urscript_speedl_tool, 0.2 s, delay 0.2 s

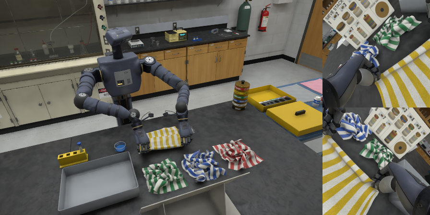R -135 855 917, 0 100 -1, 45 0 -89, 0, tips 16 39 126, 22 53 126, 4 51 127, -13 50 122, -28 51 109. L 86 856 962, 0 100 0, -14 0 99, 0, tips 15 -42 124, 20 -50 125, 3 -51 126, -13 -50 122, -28 -51 109. Base. Camera 899, -3 52 85, 100 5 0

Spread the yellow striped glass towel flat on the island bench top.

speedl(in_tool([0.000, 0.000, 0.000, 0.00, 0.00, 0.00]), a=5) # right
rq_move(179) # right
set_thumb([0.002, -0.001, -0.003]) # right
set_index([-0.002, -0.008, -0.005]) # right
set_middle([0.000, 0.032, -0.002]) # right
set_ring([0.002, -0.012, -0.007]) # right
set_little([0.000, 0.000, 0.000]) # right
speedl(in_tool([0.000, 0.000, 0.000, 0.00, 0.00, 0.00]), a=5) # left
rq_move(182) # left
set_thumb([0.003, -0.002, -0.002]) # left
set_index([0.001, -0.023, 0.000]) # left
set_middle([0.002, -0.022, -0.004]) # left
set_ring([0.002, -0.008, -0.008]) # left
set_little([0.000, 0.000, 0.000]) # left
set_base([0.000, 0.000, 0.00])
